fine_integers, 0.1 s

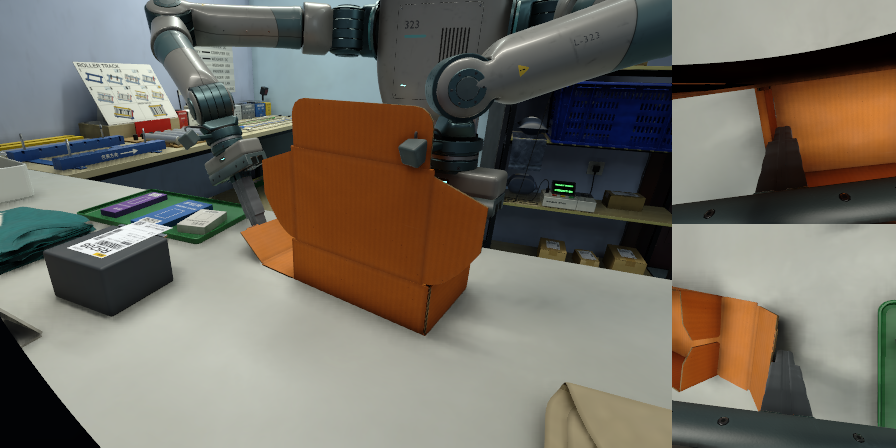R 528 -223 25, 10 46 -88, -20 -86 -47, 0. L 609 122 41, 1 2 -100, -23 -97 -2, 0. Base. Camera 1093 171 311, -86 -36 -37, -40 92 2
52769,-22347,2450,-26356,2985,-727,0,60891,12201,4107,-31002,3583,-137,0,0,0,0

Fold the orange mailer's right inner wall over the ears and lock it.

53491,-19394,5113,-26344,2997,-737,0,60842,12266,3410,-31046,3593,-50,0,7,-7,1
